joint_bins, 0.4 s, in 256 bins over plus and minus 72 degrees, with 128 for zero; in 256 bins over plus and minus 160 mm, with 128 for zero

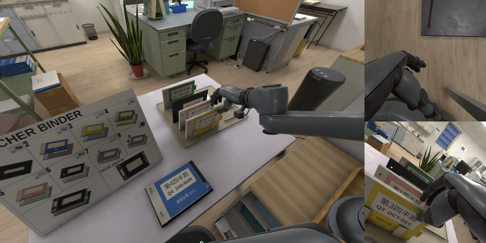R joints 62 102 -85 134 16 -22 83, 543 -213 867, 30 16 -94, 88 33 33, 22, tips 17 27 124, 25 66 125, 6 66 125, -14 67 121. L joints -50 21 -19 49 -135 -18 -58, -86 325 323, 69 -11 -72, 56 -54 62, 96, tips 17 13 122, 29 -106 123, 6 -107 125, -18 -107 121. Torso joints 509. Base. Head -8 48. Camera 128 -11 1263, 66 -9 -74, -14 -99 0

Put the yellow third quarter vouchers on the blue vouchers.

121 125 129 124 116 129 136 59 128 128 128 128 128 128 128 128 128 128 128 128 128 128 128 128 128 128 128 255 128 128 128 128 128 128 128 128 128 128 128 128 128 128 128 128 128 128
